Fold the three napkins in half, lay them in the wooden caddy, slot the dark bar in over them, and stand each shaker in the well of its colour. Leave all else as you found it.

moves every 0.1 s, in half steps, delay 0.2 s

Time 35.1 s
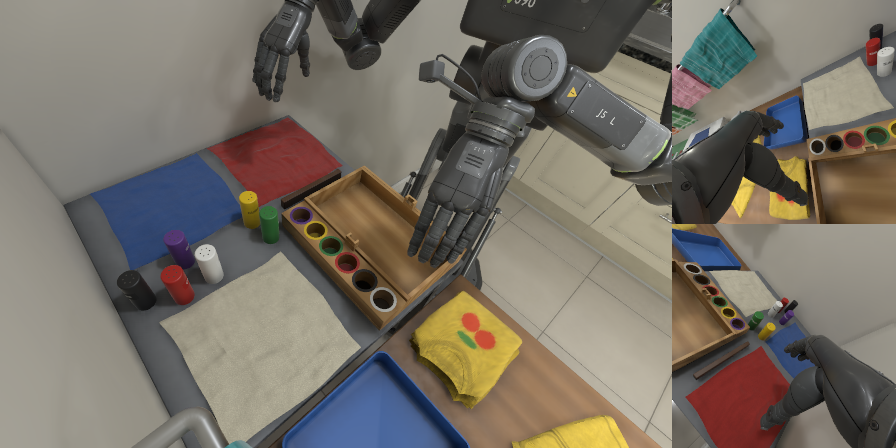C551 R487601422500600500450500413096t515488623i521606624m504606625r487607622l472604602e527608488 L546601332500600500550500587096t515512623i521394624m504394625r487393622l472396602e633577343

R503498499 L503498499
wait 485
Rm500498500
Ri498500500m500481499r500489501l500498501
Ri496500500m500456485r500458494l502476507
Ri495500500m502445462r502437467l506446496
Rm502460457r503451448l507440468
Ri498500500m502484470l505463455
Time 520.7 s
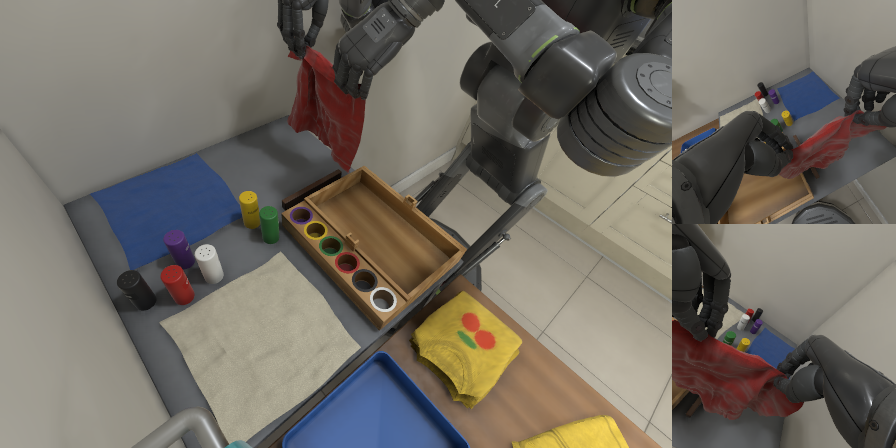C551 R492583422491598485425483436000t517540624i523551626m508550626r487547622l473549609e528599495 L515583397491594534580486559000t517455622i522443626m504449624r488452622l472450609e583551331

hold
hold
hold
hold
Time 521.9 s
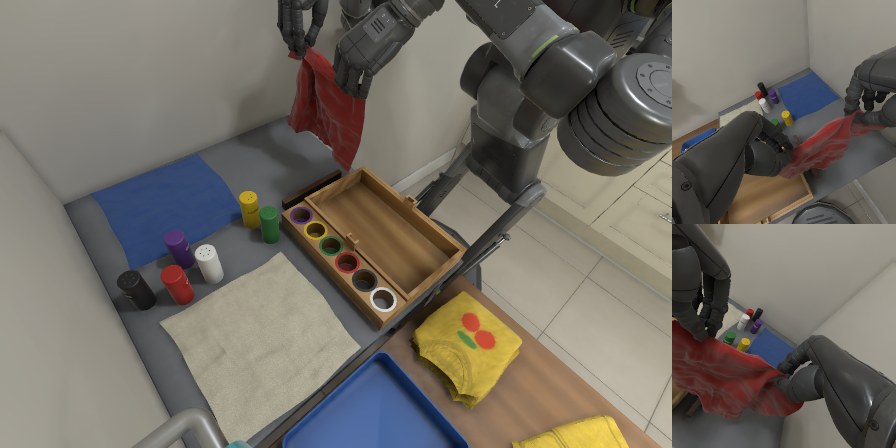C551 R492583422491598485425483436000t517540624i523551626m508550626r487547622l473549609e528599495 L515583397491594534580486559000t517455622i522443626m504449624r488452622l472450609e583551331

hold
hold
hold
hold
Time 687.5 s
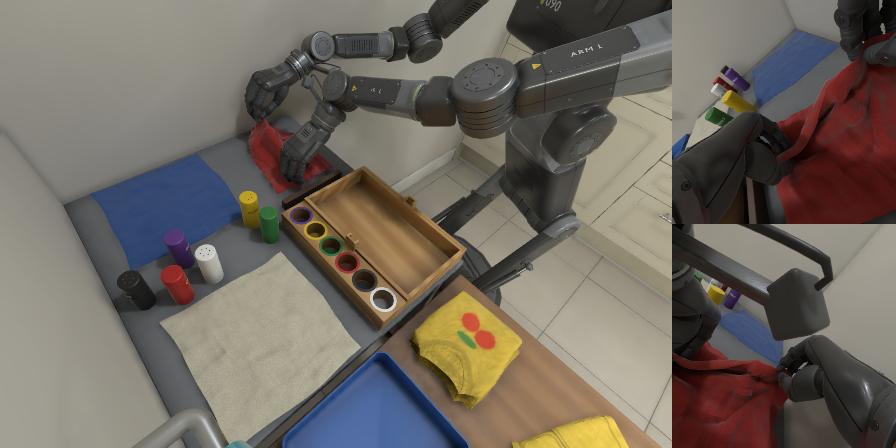C551 R466635439463588469434452443000t515549620i522559625m504557624r488554622l472556609e570606499 L490653410496600501577502564014t516467623i521437625m504437625r487442621l473439610e570577379

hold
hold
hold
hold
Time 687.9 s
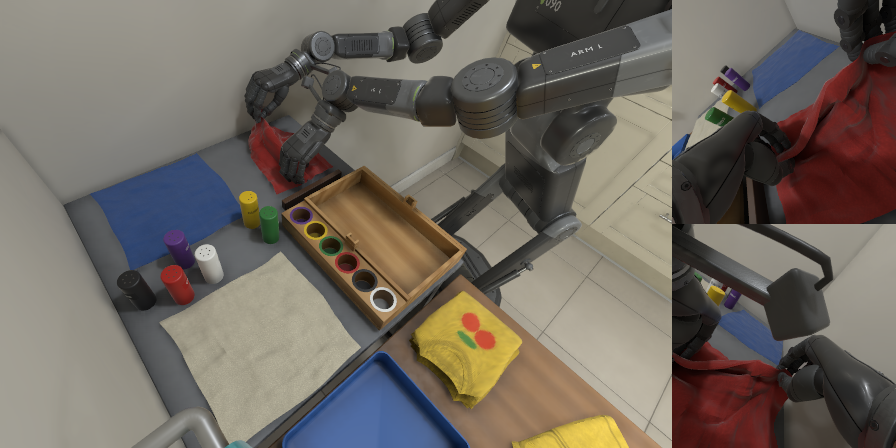C551 R466635439463588469434452443000t515549620i522559625m504557624r488554622l472556609e570606499 L490653410496600501577502564014t516467623i521437625m504437625r487442621l473439610e570577379

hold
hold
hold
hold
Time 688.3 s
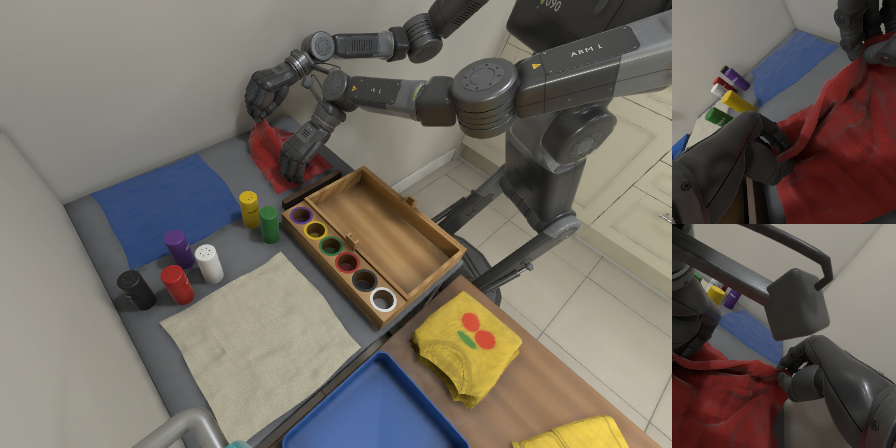C551 R466635439463588469434452443000t515549620i522559625m504557624r488554622l472556609e570606499 L490653410496600501577502564014t516467623i521437625m504437625r487442621l473439610e570577379

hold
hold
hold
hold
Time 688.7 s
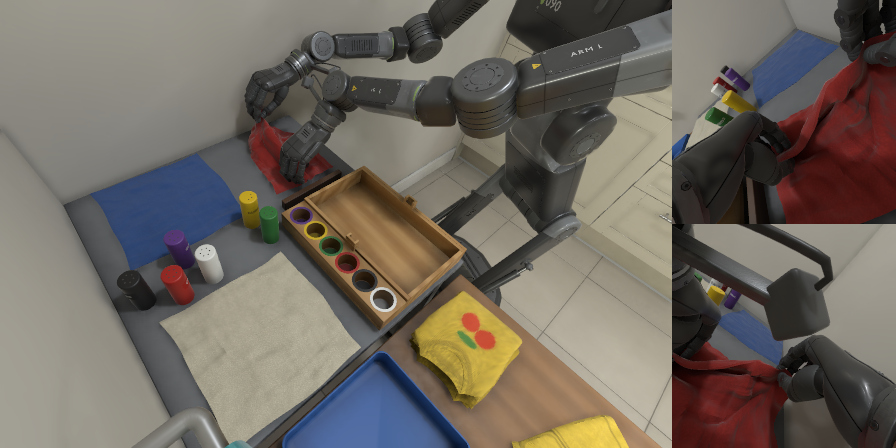C551 R466635439463588469434452443000t515549620i522559625m504557624r488554622l472556609e570606499 L490653410496600501577502564014t516467623i521437625m504437625r487442621l473439610e570577379

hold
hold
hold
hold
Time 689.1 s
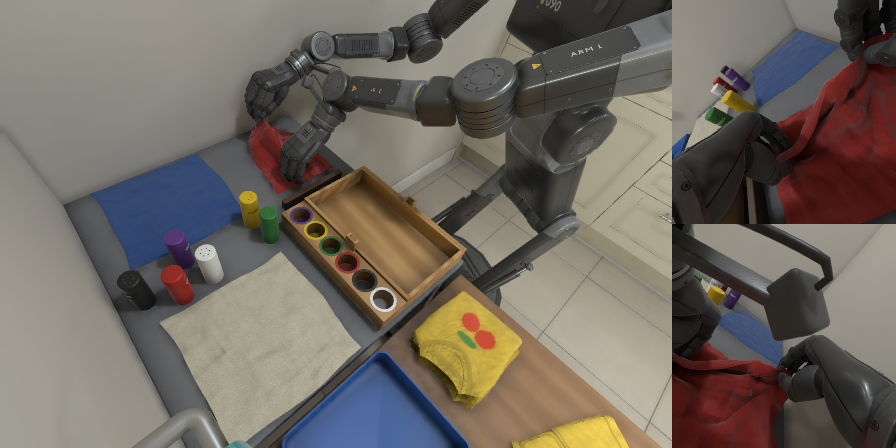C551 R466635439463588469434452443000t515549620i522559625m504557624r488554622l472556609e570606499 L490653410496600501577502564014t516467623i521437625m504437625r487442621l473439610e570577379

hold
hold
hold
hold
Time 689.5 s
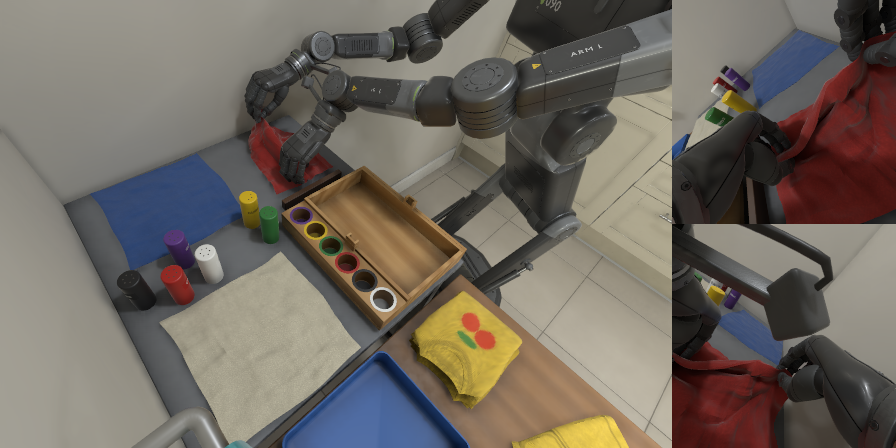C551 R466635439463588469434452443000t515549620i522559625m504557624r488554622l472556609e570606499 L490653410496600501577502564014t516467623i521437625m504437625r487442621l473439610e570577379

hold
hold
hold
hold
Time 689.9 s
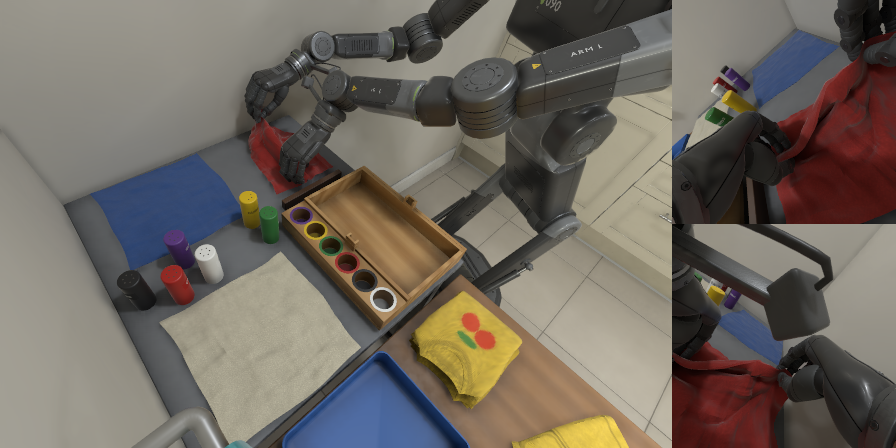C551 R466635439463588469434452443000t515549620i522559625m504557624r488554622l472556609e570606499 L490653410496600501577502564014t516467623i521437625m504437625r487442621l473439610e570577379

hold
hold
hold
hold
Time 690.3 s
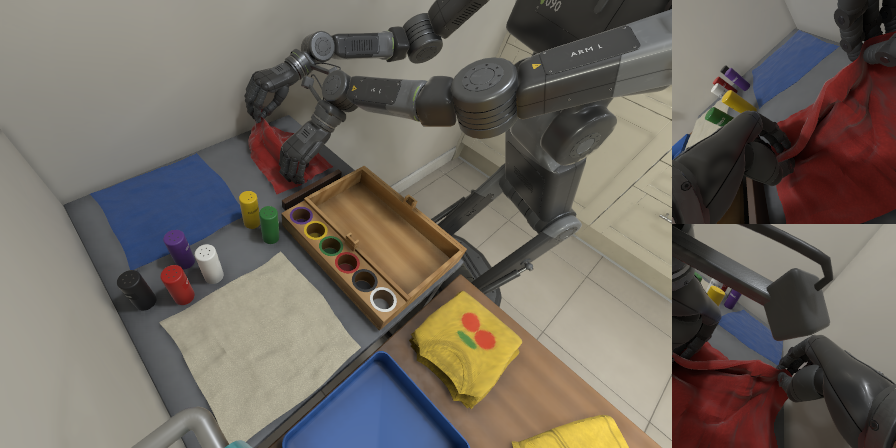C551 R466635439463588469434452443000t515549620i522559625m504557624r488554622l472556609e570606499 L490653410496600501577502564014t516467623i521437625m504437625r487442621l473439610e570577379

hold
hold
L506502502i500499500
L506500502t499502501i500500501r500496500l500496500
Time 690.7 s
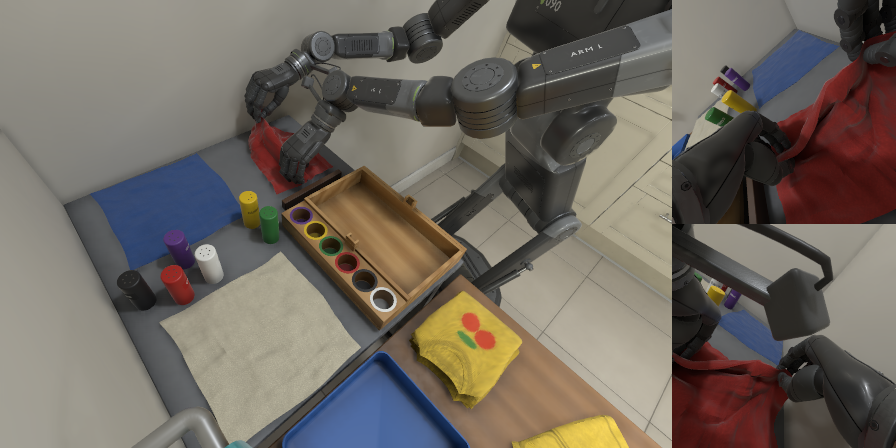C551 R466635439463588469434452443000t515549620i522559625m504557624r488554622l472556609e570606499 L490653410496600501577502564014t516467623i521437625m504437625r487442621l473439610e570577379

Lt500497500i500502500r500500501l500500499
L506498502t501491497i500505498m500503499r500501500l500501500
Lt501486496i500508497m500505499r500503500l500503500
Lt500492498i500505499m500504499
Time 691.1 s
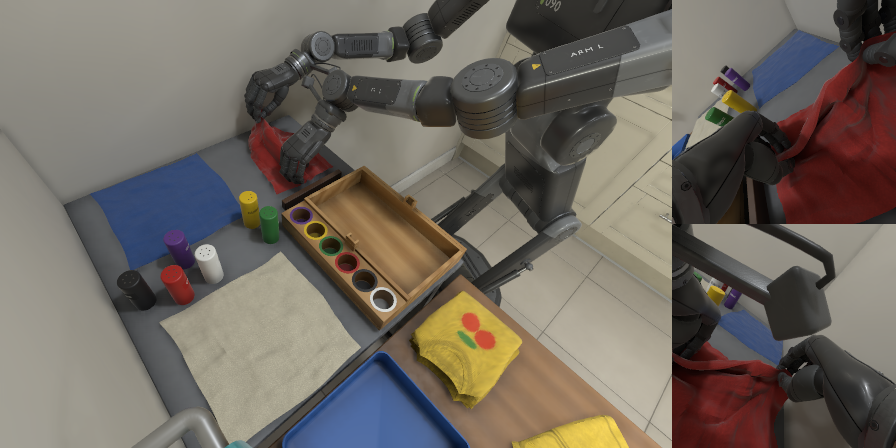C551 R466635439463588469434452443000t515549620i522559625m504557624r488554622l472556609e570606499 L490653410496600501577502564013t516466623i521438625m504437625r487440622l473438609e570577378

Lt500498500i500501500
Lt500492497i500506498m500503499r500501500l500501500
Lt501490496i500507498m500504499r500502500l500502500
L504496498t502482492i499512496m500506498
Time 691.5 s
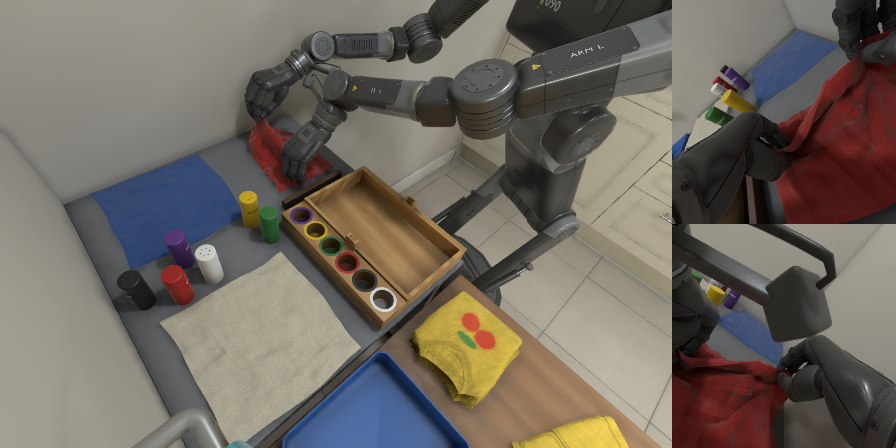C551 R466635439463588469434452443000t515549620i522559625m504557624r488554622l472556609e570606499 L491653411496600501577502564001t516458621i521442624m504441624r487442622l473440609e570577378

L504496498t502479490i499514495m500506498
L504496498t502479489i499515494m500506498r500502500l500501500
Lt503478489i499517494m500506498l500502500
Lr500502500
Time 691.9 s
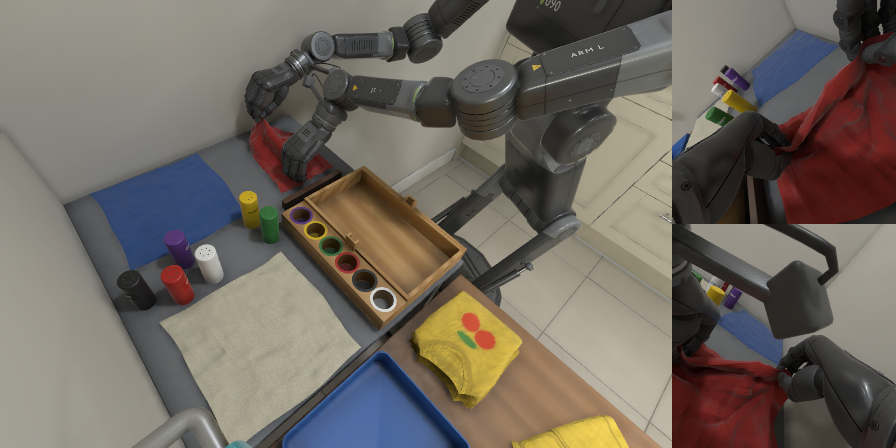C551 R466635439463588469434452443000t515549620i522559625m504557624r488554622l472556609e570606499 L491652411496600501577502564000t516455621i521441625m504444623r487444622l473442609e570577378

Lt503478489i500518493m501506498r500502500l500502500
Lt502478489i500519493m501506498r500502500l500502500
Lt502477488
Lr500501500l500502500
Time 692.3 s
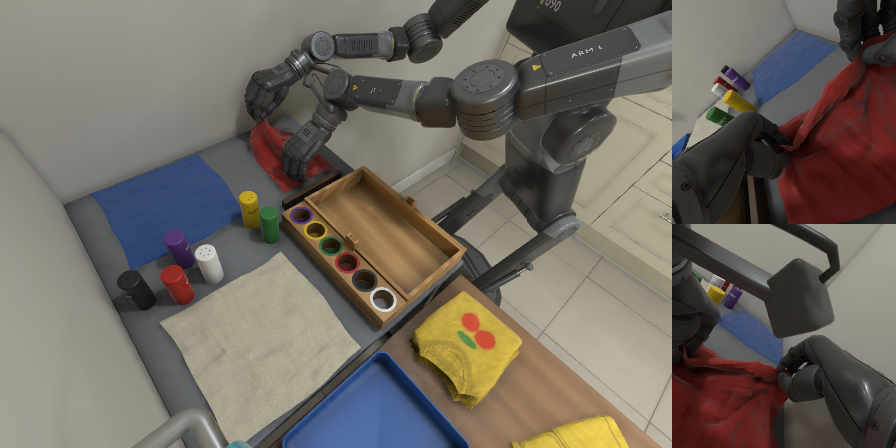C551 R466635439463588469434452443000t515549620i522559625m504557624r488554622l472556609e570606499 L491652411496600501577502564000t517454621i521441625m504446623r487447622l473445609e570577377

L503498499i500520492m500506498r500501500
L503496499r500501500
Lm500506497
Lt502476488i500521492r500501500l500501500
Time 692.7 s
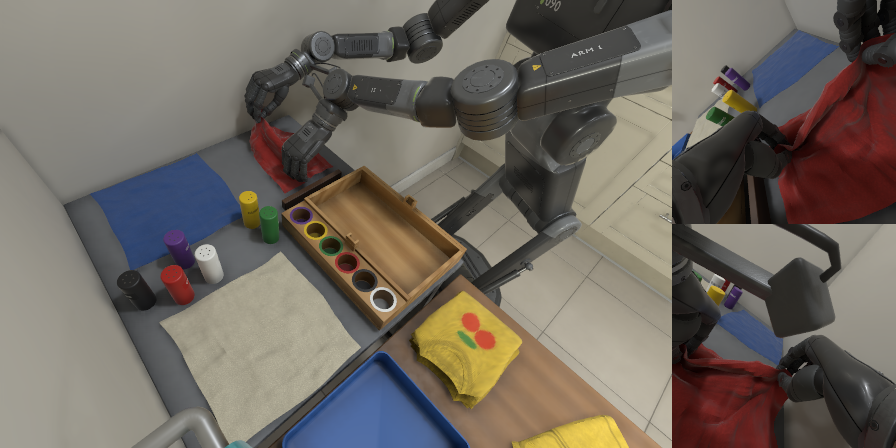C551 R466635439463588469434452443000t515549620i522559625m504557624r488554622l472556609e570606499 L491652411496600501577502564000t517454621i519441626m504447624r487448622l473447609e569577377

Lm501506497
Lt503476487
Lt503476487i503522491m501507497r500501500l500501500
hold
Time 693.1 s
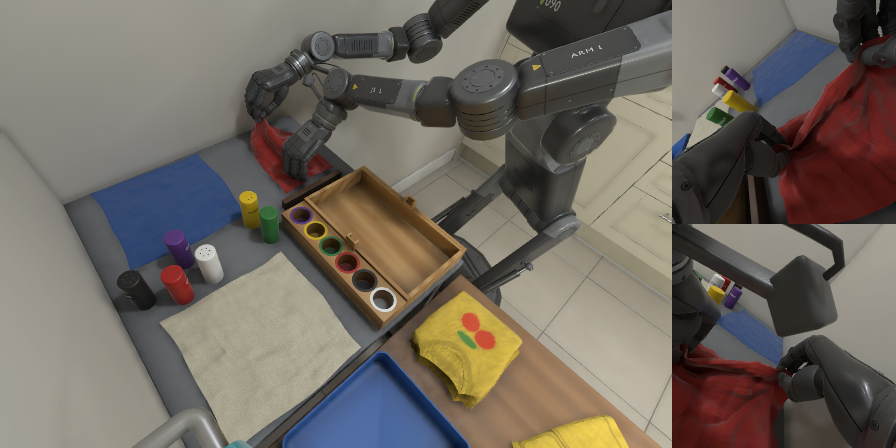C551 R466635439463588469434452443000t515549620i522559625m504557624r488554622l472556609e570606499 L491652411496600501577502564000t516454622i516441626m504447624r487449622l473448609e569577377

hold
Lt502475487i501523491r500501500
hold
hold
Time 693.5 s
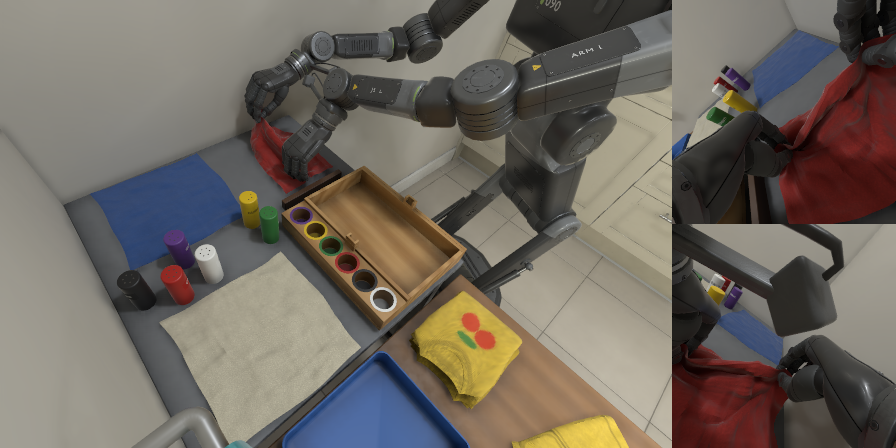C551 R466635439463588469434452443000t515549620i522559625m504557624r488554622l472556609e570606499 L491652411496600501577502564000t518454622i519441626m504448624r487450622l473448609e569577377

Ll500501500
hold
L502498497
R503494499 L504492498
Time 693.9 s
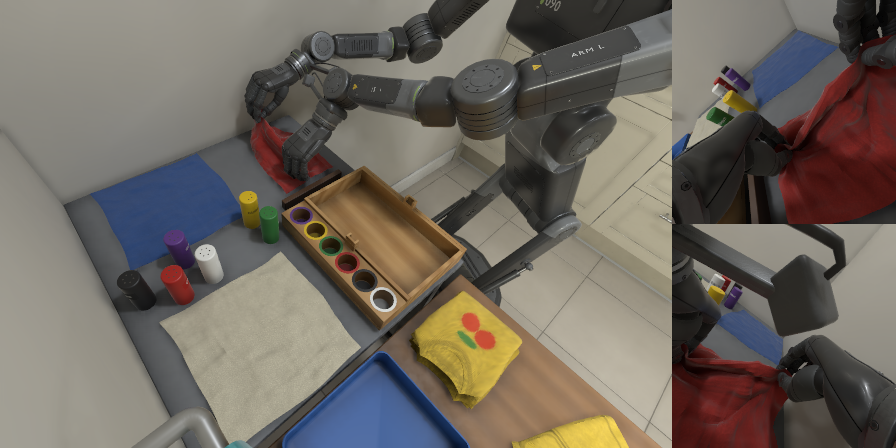C551 R466635439463588469434452443000t515549620i522559625m504557624r488554622l472556609e570606499 L491652411496600501577502564000t517453622i517440627m504448624r487451622l473449609e569577377

R504494500 L506486499
R506492502 L506482499e493490486
R508492503 L506478499
R507488504 L507474500
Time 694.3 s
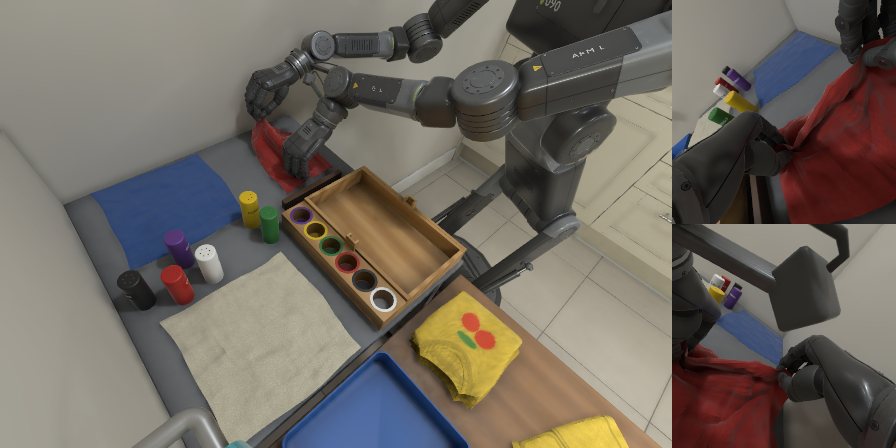C551 R467635439463588469434452443000t515549620i522559625m504557624r488554622l472556609e570606500 L491650411496600501577502564000t517453622i517440627m504448624r487451622l473449609e569577376

R507486504 L509470501
R508486503 L508468498
R510486504 L507468500
R508484505 L511466502
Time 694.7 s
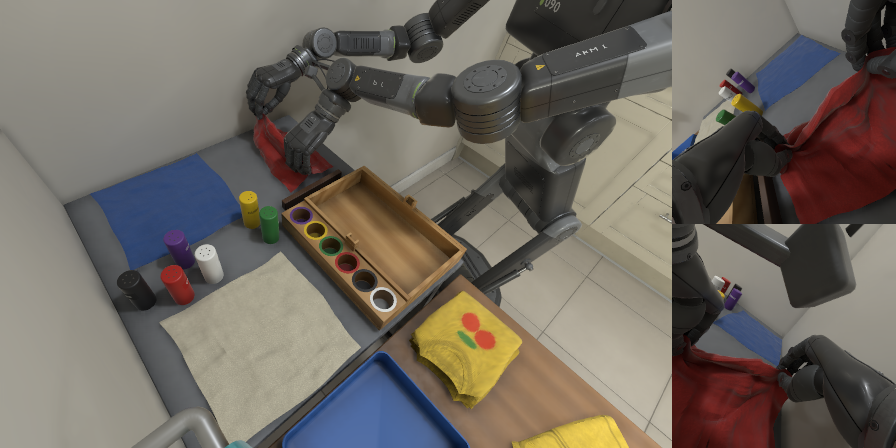C551 R468633440463588469434452443000t515549620i522559625m504557624r488554622l472556609e571606501 L492646411496600501577502564000t517453622i517440627m504448624r487451622l473449609e568575372

R510482506 L511464502501500498500
R510480504501500498500 L511462502
R510478504 L511462502
R510476504502500497500 L513462501501500498500
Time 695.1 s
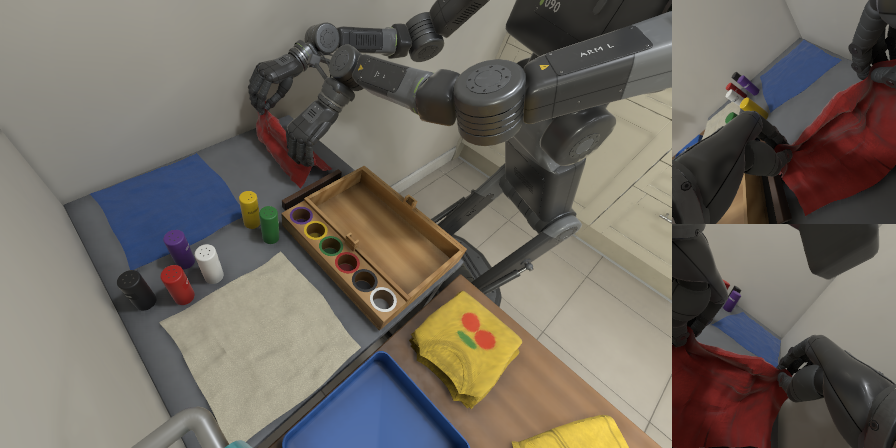C551 R469630441463588469434452443000t515549620i522559625m504557624r488554622l472556609e572606502 L494639411497600502577501564000t517453622i517440627m504448624r487451622l473449609e567573369

R510476506 L512460503e493480486
R510474506502500497500 L513460506
R512474508 L514460504
R512474508503500499500 L516462505
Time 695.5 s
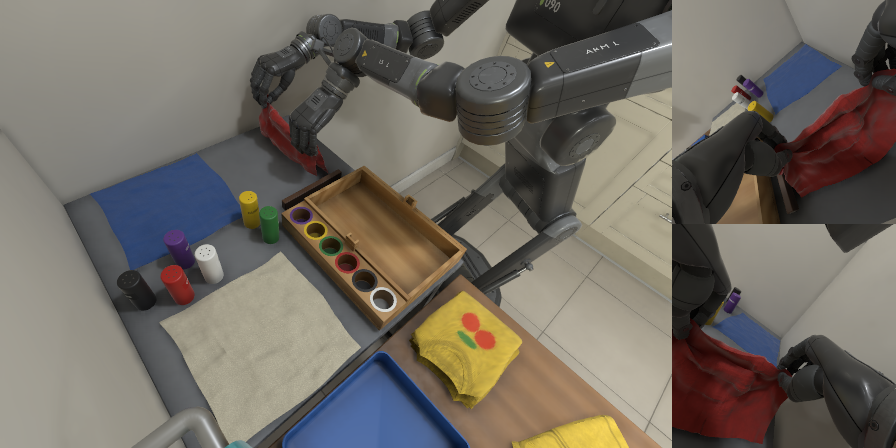C551 R471626442465589470433454442000t515549620i522559625m504557624r488554622l472556609e572606504 L496632412497600502577501564000t517453622i517440627m504448624r487451622l473449609e565570365

R513476509503500499500 L516462505
R515476507502500497500 L515466507
R515476507502500497500 L515466507
R512478508 L515468507
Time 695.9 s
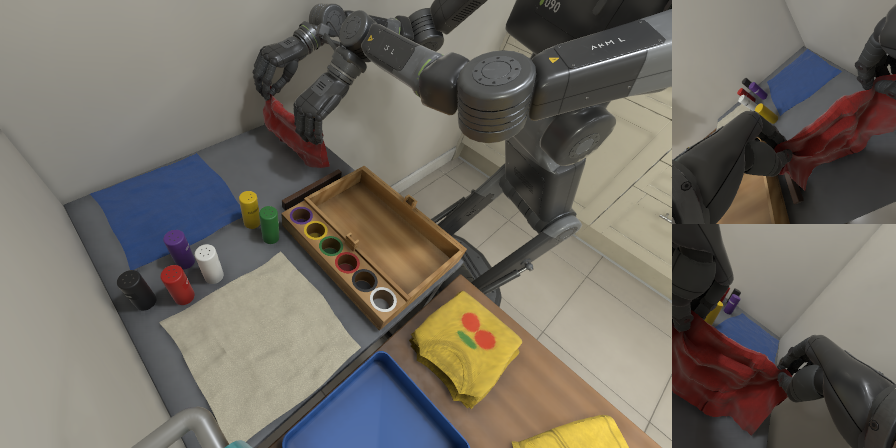C551 R473622444466590471432456442000t515549620i522559625m504557624r488554622l472556609e573605506 L498625413498600502577501564000t517453622i517440627m504448624r487451622l473449609e564567363

R512478508501500498500 L515470507
R512480508502500497500 L513472506
R512482508 L513476506
R510484506 L512478503
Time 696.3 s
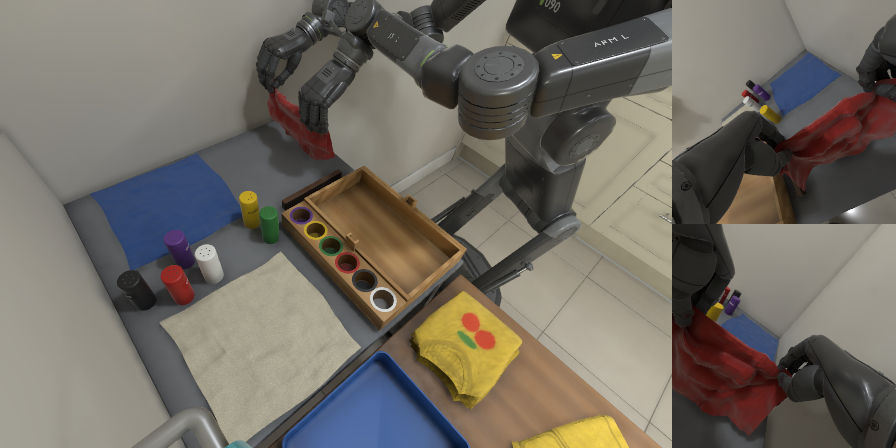C551 R475618446468591472431458441000t515549620i522559625m504557624r488554622l472556609e573604508 L501619415498600502577500563000t517453622i517440627m504448624r487451622l473449609e564566362

R508486505 L511480505
R508486503503500499500 L510482504e497488501
R508488503 L508488503e497490501
L506492502
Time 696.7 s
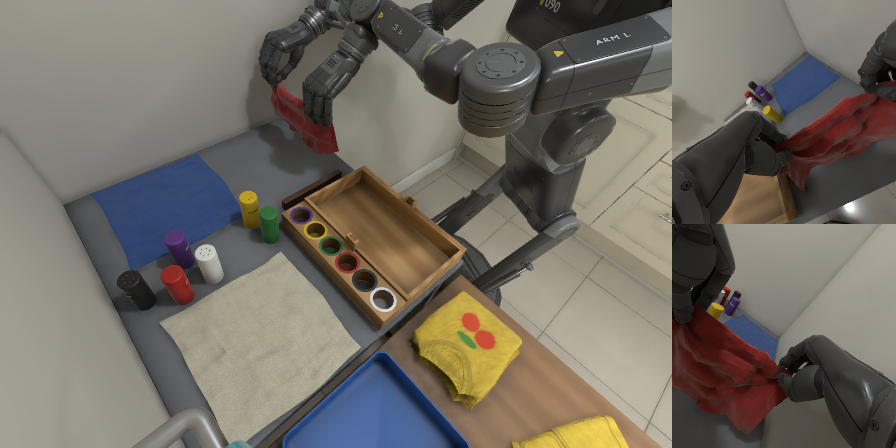C551 R476615448469591473431459441000t515549620i522559625m504557624r488554622l472556609e573603510 L502615416498600502577500564000t517453622i517440627m504448624r487451622l473449609e563564362

hold
hold
hold
hold
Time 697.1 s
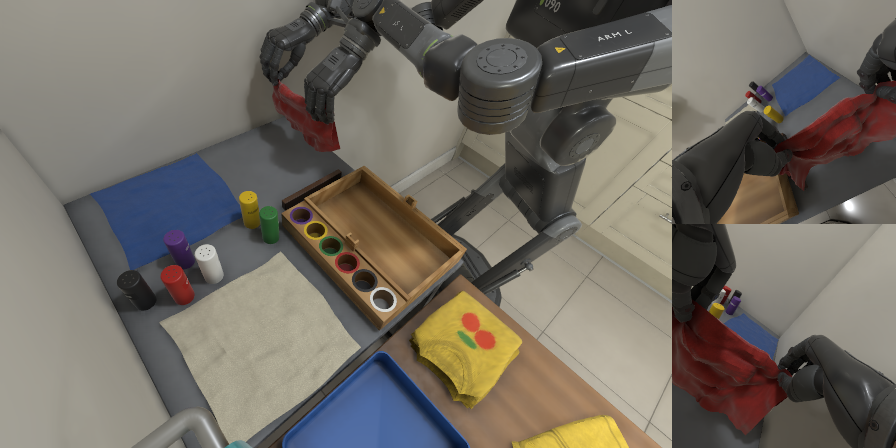C551 R477614448469591474430460441000t515549620i522559625m504557624r488554622l472556609e573603511 L503614417498600502577500564000t517453622i517440627m504448624r487451622l473449609e563563362

hold
hold
hold
hold
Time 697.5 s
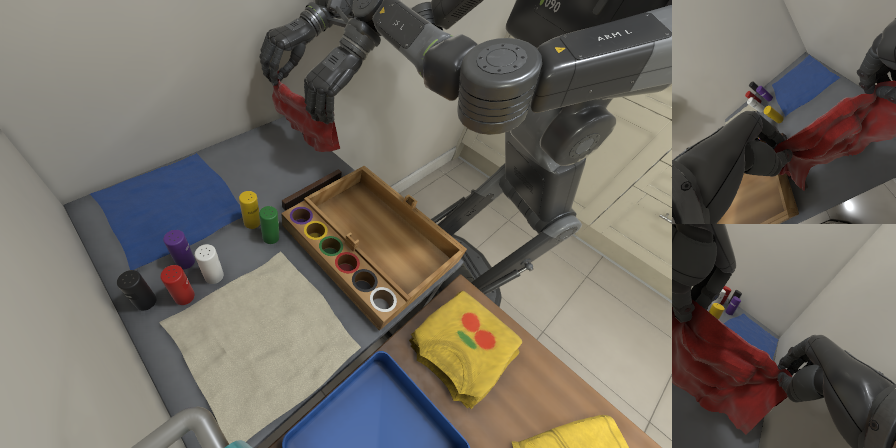C551 R477614448469591474430459441000t515549620i522559625m504557624r488554622l472556609e573603511 L503614417498600502577500564000t517453622i517440627m504448624r487451622l473449609e563563362

hold
hold
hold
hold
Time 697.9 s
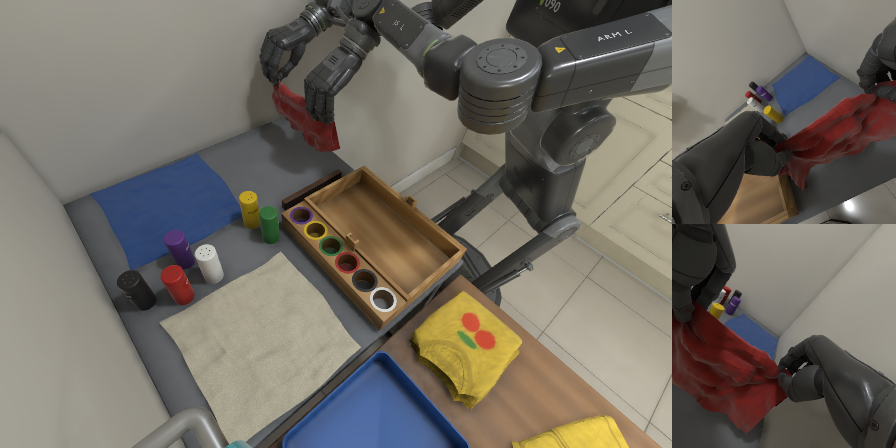C551 R477614448469591474430459441000t515549620i522559625m504557624r488554622l472556609e573603511 L503614417498600502577500564000t517453622i517440627m504448624r487451622l473449609e563563362

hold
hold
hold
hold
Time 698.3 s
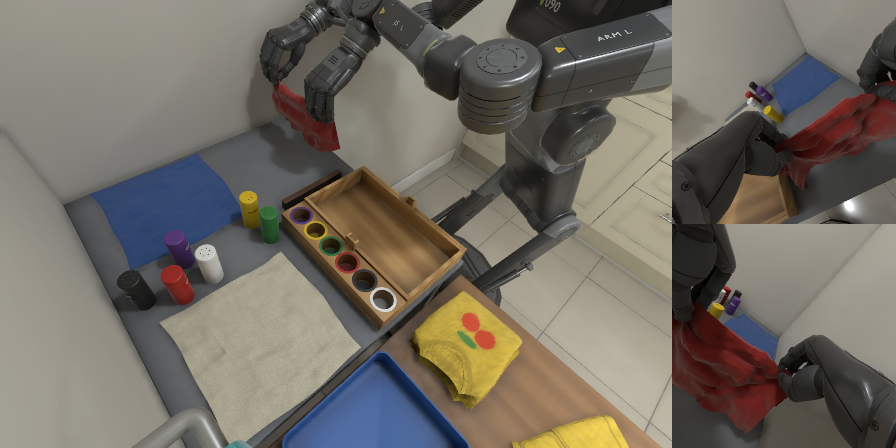C551 R477614448469591474430459441000t515549620i522559625m504557624r488554622l472556609e573603511 L503614417498600502577500563000t517453622i517440627m504448624r487451622l473449609e563563362

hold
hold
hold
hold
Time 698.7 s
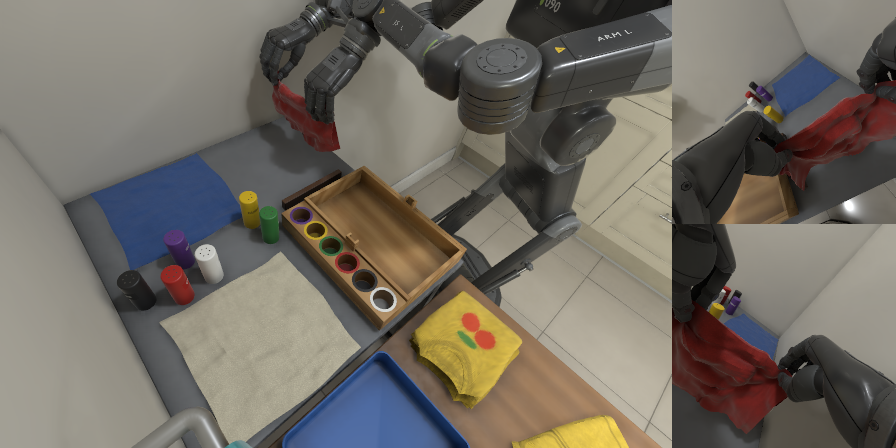C551 R477614448469591474430459441000t515549620i522559625m504557624r488554622l472556609e573603511 L503614417498600502577500563000t517453622i517440627m504448624r487451622l473449609e563563362

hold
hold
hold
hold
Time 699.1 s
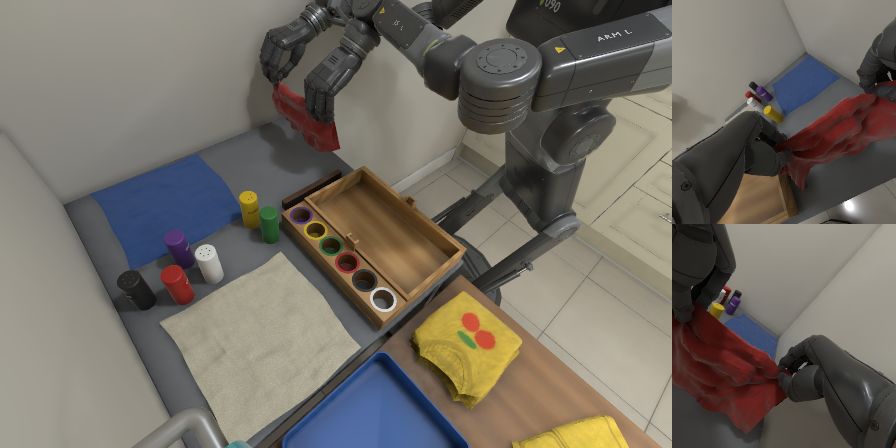C551 R477614448469591474430459441000t515549620i522559625m504557624r488554622l472556609e573603511 L503614417498600502577500563000t517453622i517440627m504448624r487451622l473449609e563563362

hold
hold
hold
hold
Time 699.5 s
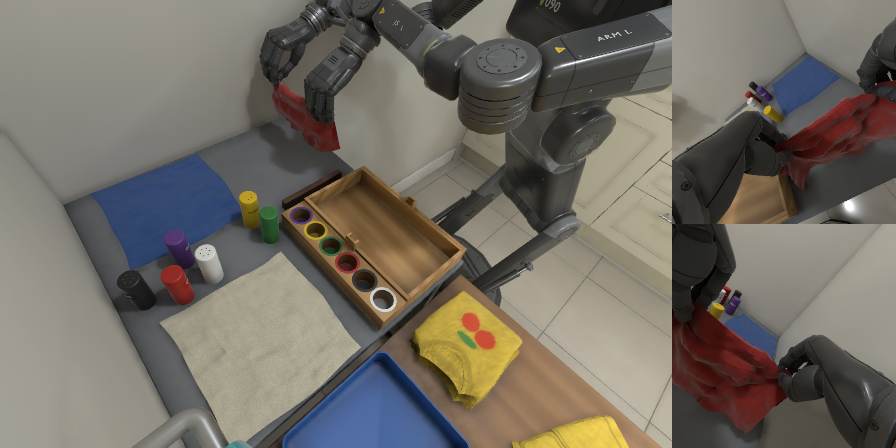C551 R477614448469591474430459441000t515549620i522559625m504557624r488554622l472556609e573603511 L503614417498600502577500563000t517453622i517440627m504448624r487451622l473449609e563563362

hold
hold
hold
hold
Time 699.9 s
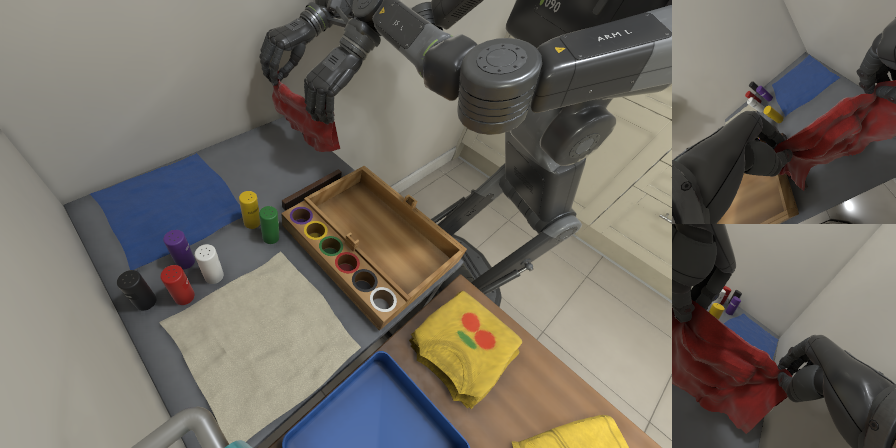C551 R477614448469591474430459441000t515549620i522559625m504557624r488554622l472556609e573603511 L503614417498600502577500564000t517453622i517440627m504448624r487451622l473449609e563563362

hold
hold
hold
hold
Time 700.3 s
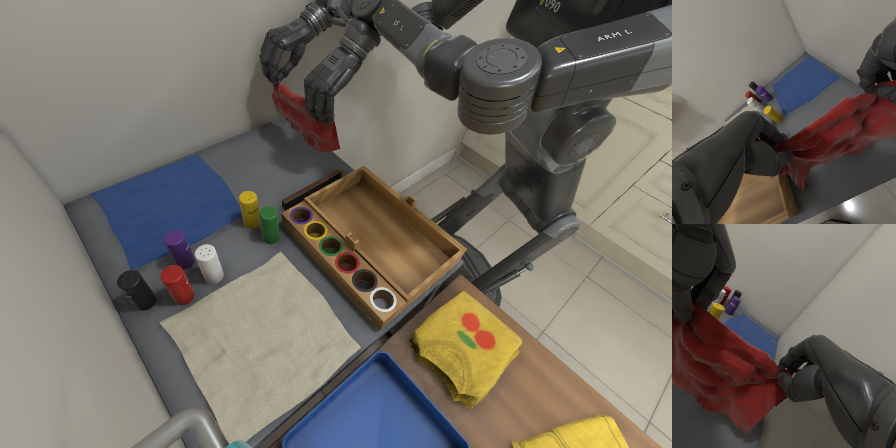C551 R477614448469591474430459441000t515549620i522559625m504557624r488554622l472556609e573603511 L503614417498600502577500563000t517453622i517440627m504448624r487451622l473449609e563563362

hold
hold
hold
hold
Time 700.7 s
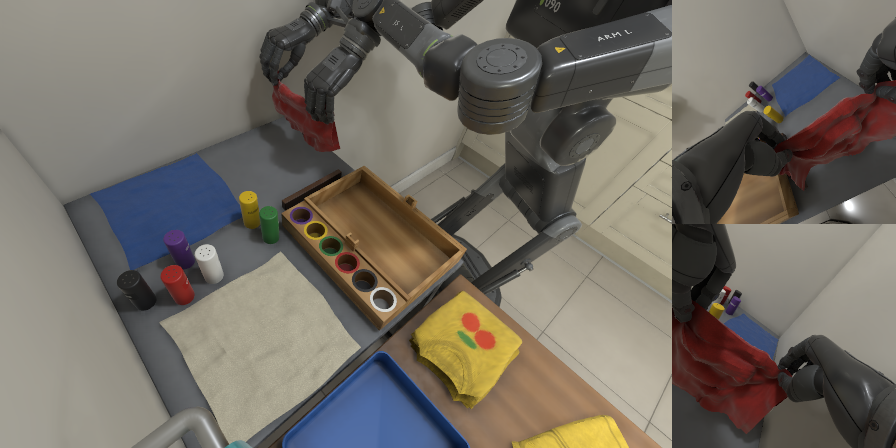C551 R477614448469591474430459441000t515549620i522559625m504557624r488554622l472556609e573603511 L503614417498600502577500563000t517453622i517440627m504448624r487451622l473449609e563563362

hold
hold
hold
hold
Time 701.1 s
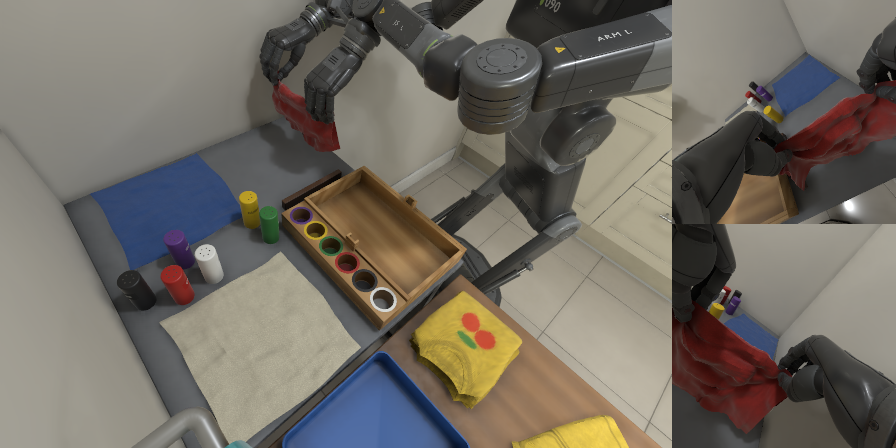C551 R477614448469591474430459441000t515549620i522559625m504557624r488554622l472556609e573603511 L503614417498600502577500563000t517453622i517440627m504448624r487451622l473449609e563563362

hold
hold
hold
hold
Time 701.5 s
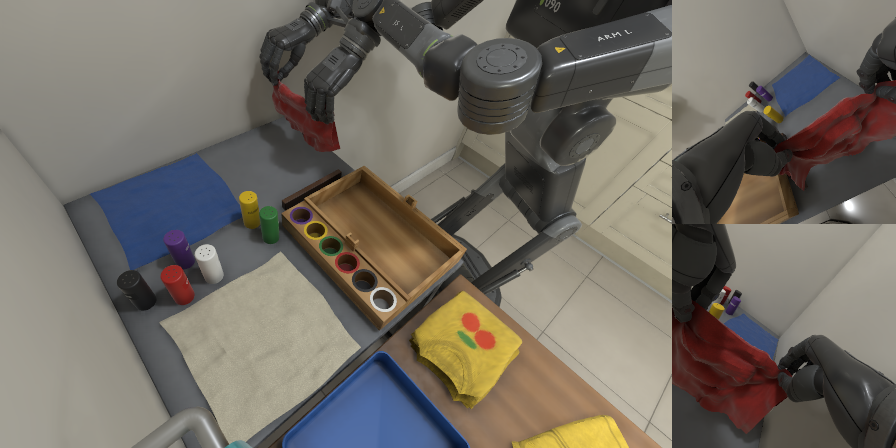C551 R477614448469591474430459441000t515549620i522559625m504557624r488554622l472556609e573603511 L503614417498600502577500563000t517453622i517440627m504448624r487451622l473449609e563563362

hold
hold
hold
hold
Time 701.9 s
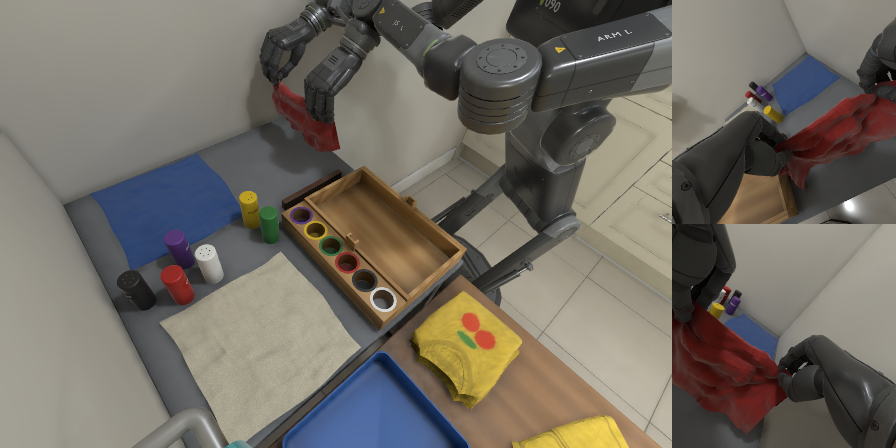C551 R477614448469591474430459441000t515549620i522559625m504557624r488554622l472556609e573603511 L503614417498600502577500563000t517453622i517440627m504448624r487451622l473449609e563563362

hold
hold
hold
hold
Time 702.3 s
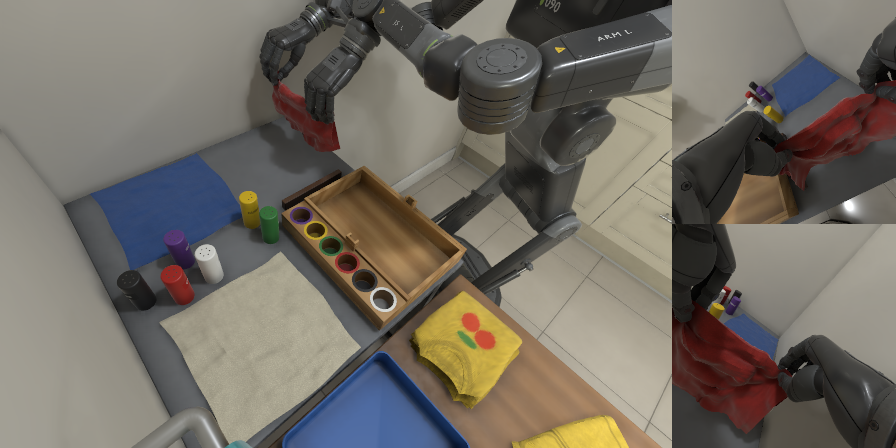C551 R477614448469591474430459441000t515549620i522559625m504557624r488554622l472556609e573603511 L503614417498600502577500563000t517453622i517440627m504448624r487451622l473449609e563563362

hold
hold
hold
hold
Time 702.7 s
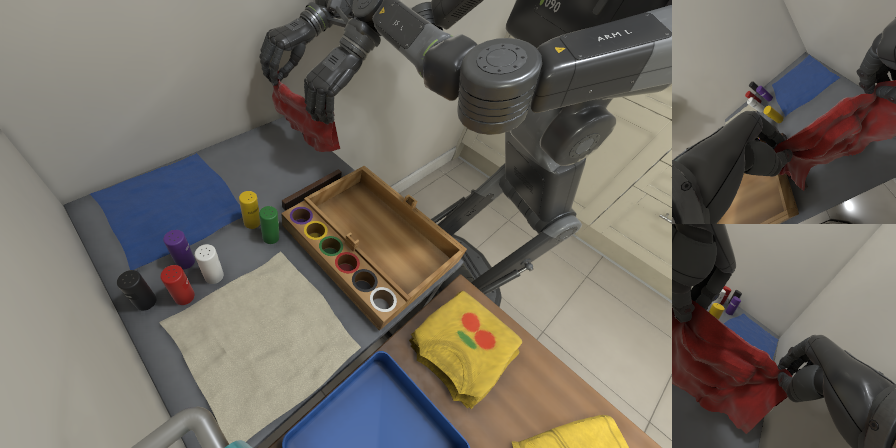C551 R477614448469591474430459441000t515549620i522559625m504557624r488554622l472556609e573603511 L503614417498600502577500563000t517453622i517440627m504448624r487451622l473449609e563563362

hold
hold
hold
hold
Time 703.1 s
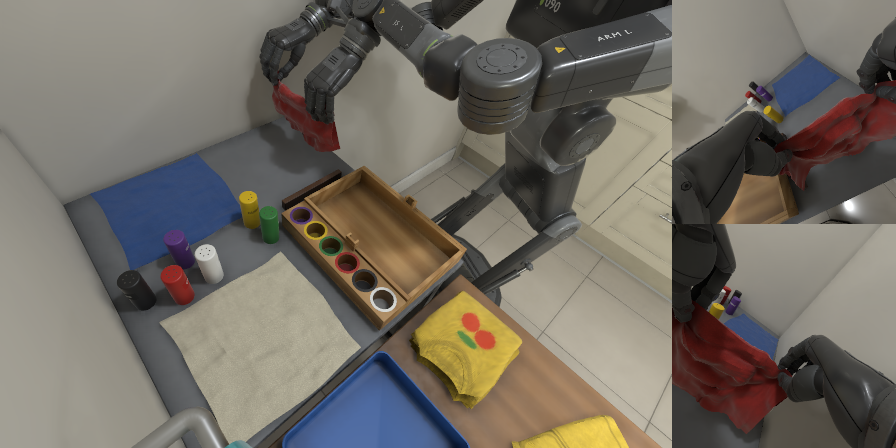C551 R477614448469591474430459441000t515549620i522559625m504557624r488554622l472556609e573603511 L503614417498600502577500563000t517453622i517440627m504448624r487451622l473449609e563563362

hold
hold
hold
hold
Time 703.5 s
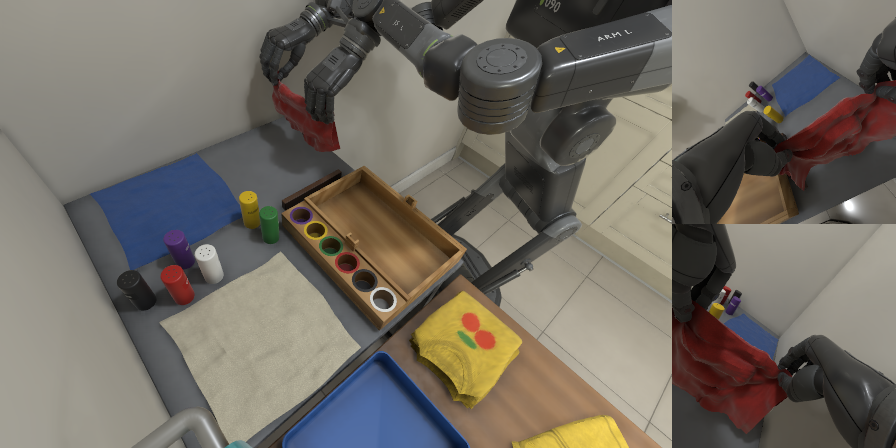C551 R477614448469591474430459441000t515549620i522559625m504557624r488554622l472556609e573603511 L503614417498600502577500563000t517453622i517440627m504448624r487451622l473449609e563563362

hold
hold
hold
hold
